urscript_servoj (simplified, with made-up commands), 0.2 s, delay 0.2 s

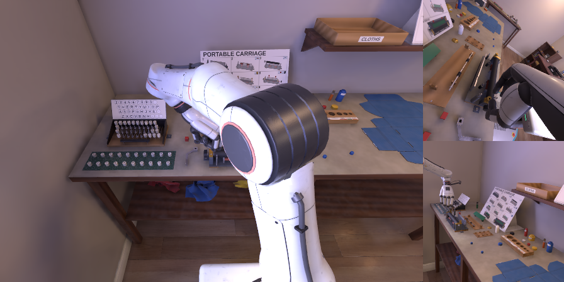R joints -30 20 91 -65 115 97, 538 145 90, 0 0 -100, -20 -98 0, 7, tips 24 46 155, 25 87 157, 9 62 104, -14 58 92, -30 56 84. Torso joints 409. Base. Camera 23 156 628, 71 -2 -71, -2 -100 0
servoj([-0.5219, 0.3574, 1.5912, -1.1353, 2.0140, 1.6989])
rq_move(242)
set_thumb([0.024, 0.046, 0.155])
set_index([0.025, 0.087, 0.157])
set_middle([0.009, 0.062, 0.104])
set_ring([-0.014, 0.058, 0.092])
set_little([-0.030, 0.056, 0.084])
set_torso([0.409])
set_base([0.000, 0.000, 0.0000])

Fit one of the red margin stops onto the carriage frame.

servoj([-0.5461, 0.3389, 1.6010, -1.1538, 1.9247, 1.6088])
rq_move(231)
set_thumb([0.024, 0.043, 0.155])
set_index([0.024, 0.090, 0.157])
set_middle([0.009, 0.062, 0.105])
set_ring([-0.014, 0.057, 0.093])
set_base([0.000, 0.000, -0.0003])
